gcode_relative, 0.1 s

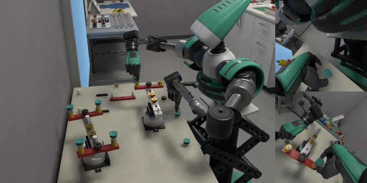R 446 -120 197, 1 3 -100, 17 98 3, 9, tips 16 29 124, 16 62 125, 6 45 62, -10 42 56, -22 42 51. L 269 6 67, 0 0 -100, 49 87 0, 31, tips 15 -15 125, 15 -78 125, 6 -44 74, -10 -40 66, -21 -39 59. Base. Camera 788 1195 786, -23 -87 -44, -96 27 -3

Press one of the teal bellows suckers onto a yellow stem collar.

T1 G91 G1 X0.0 Y0.0 Z-0.3 A0.0 B0.0 C0.0 S0.0
T1 M100 (thumb) -1.3 -7.4 4.2
T1 M100 (index) -2.3 6.4 4.0
T2 G91 G1 X-0.1 Y0.2 Z-4.5 A0.0 B0.0 C0.0 S28.7
T2 M100 (thumb) 0.0 -4.2 0.0
T2 M100 (index) 0.0 2.5 0.0
